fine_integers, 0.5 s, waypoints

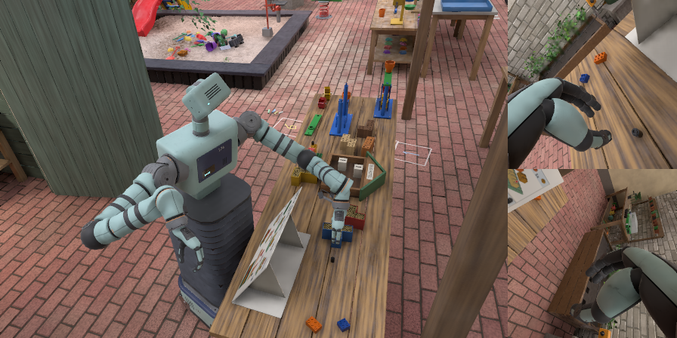R 429 -400 1081, 7 -40 -91, 98 18 0, 42, tips 13 12 104, 20 67 105, 5 67 105. L 611 128 878, 0 0 -100, -54 84 0, 30, tips 12 -19 104, 20 -61 105, 5 -61 105. Base. Camera 1104 -749 1946, -58 56 -59, 73 68 -7
42896,-39956,108130,17943,21428,-3867,4242,1256,1192,10398,2024,6704,10495,494,6686,10550,61053,12825,87751,-8923,30103,-12,2960,1237,-1851,10406,2025,-6072,10525,536,-6071,10528,0,0,0

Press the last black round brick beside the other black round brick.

42868,-39949,108146,17938,21421,-3881,4216,1190,1169,10404,2030,6719,10496,491,6681,10554,60831,12697,81662,-8926,30081,0,2987,1250,-1825,10408,2022,-6078,10523,533,-6078,10525,-7,5,-1
